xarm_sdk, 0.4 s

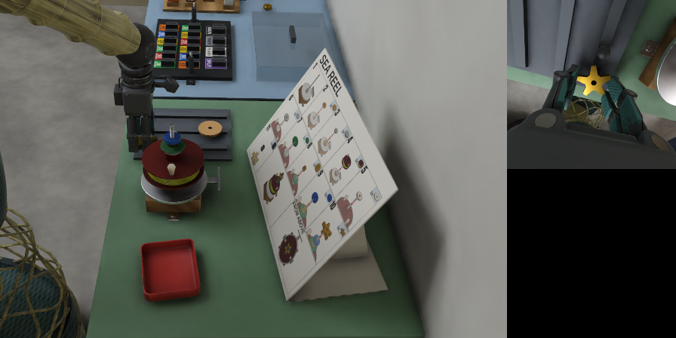R 476 192 41, -1 -1 -100, 30 -95 1, 49. Camera 926 -758 881, -15 73 -67, 97 25 6
arm.set_servo_cartesian([475.5, 191.5, 40.8, 179.7, 0.6, 17.4])
arm.set_gripper_position(375)

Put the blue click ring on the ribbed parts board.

arm.set_servo_cartesian([474.8, 191.6, 38.2, 179.7, 0.6, 17.4])
arm.set_gripper_position(483)
